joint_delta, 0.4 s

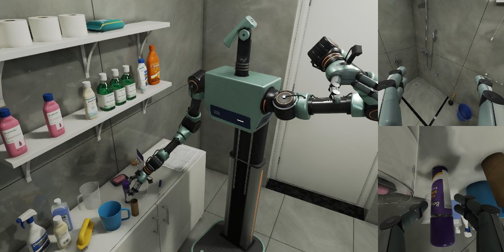R joints -15 18 80 -26 -26 -32, 458 -440 90, 68 -34 -64, 45 89 0, 50, tips 0 -34 145, 12 33 146, -12 33 146. L joints 56 107 130 -116 101 -26, 358 533 891, 67 69 -29, 73 -68 8, 126, tips 0 75 145, 12 -74 147, -12 -74 147. Torso joints 881. Camera 1095 618 1135, -65 -59 -47, -67 74 0

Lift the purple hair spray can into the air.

R508499489501504498493t500506501i500493500m500493500
